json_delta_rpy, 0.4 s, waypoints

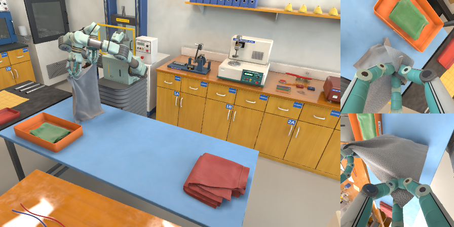R 378 19 396, 43 20 -88, -84 44 -31, 0, tips 0 -4 146, 5 4 147, -9 6 147. L 568 21 360, 28 -10 -95, 90 -32 30, 7, tips 0 8 146, 10 -9 146, -10 -8 146. Base. Camera 1616 1232 940, -79 -36 -50, -45 89 5

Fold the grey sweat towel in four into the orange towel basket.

{"right": {"position": {"x": 0.2, "y": -63.0, "z": -23.5}, "rotation": {"roll": -3.6, "pitch": 1.4, "yaw": -0.9}, "grip": 0.35, "thumb": {"thumb_x": 0.0, "thumb_y": 31.4, "thumb_z": -24.9}, "index": {"index_x": -37.1, "index_y": -22.1, "index_z": -41.5}, "middle": {"middle_x": 39.2, "middle_y": -22.9, "middle_z": -40.0}}, "left": {"position": {"x": 1.3, "y": -62.9, "z": -23.8}, "rotation": {"roll": -3.2, "pitch": 1.3, "yaw": -0.6}, "grip": 0.26, "thumb": {"thumb_x": 0.0, "thumb_y": -31.0, "thumb_z": -23.7}, "index": {"index_x": -34.3, "index_y": 22.9, "index_z": -33.7}, "middle": {"middle_x": 34.8, "middle_y": 22.1, "middle_z": -33.9}}, "base": {"forward": 0.0, "left": -0.2, "turn_left": 0.0}}
